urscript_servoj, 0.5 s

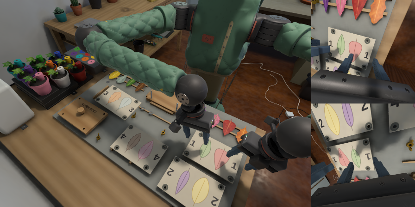R joints 96 30 -89 105 97 -77 -94, 739 53 77, 5 27 -96, -17 -95 -27, 57. L joints 98 50 -92 104 107 -82 43, 765 199 77, -5 -27 -96, 17 95 -27, 57. Torso joints 456. Camera 1068 39 598, -60 -26 -75, -39 92 0
servoj([1.6724, 0.5169, -1.5454, 1.8292, 1.6861, -1.3399, -1.6481]) # right
rq_move(123) # right
servoj([1.7076, 0.8760, -1.6002, 1.8165, 1.8671, -1.4267, 0.7496]) # left
rq_move(123) # left
set_torso([0.456])

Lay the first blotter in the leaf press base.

servoj([1.6724, 0.5200, -1.5444, 1.8298, 1.6870, -1.3413, -1.6503]) # right
servoj([1.7086, 0.8745, -1.5992, 1.8175, 1.8677, -1.4274, 0.7525]) # left
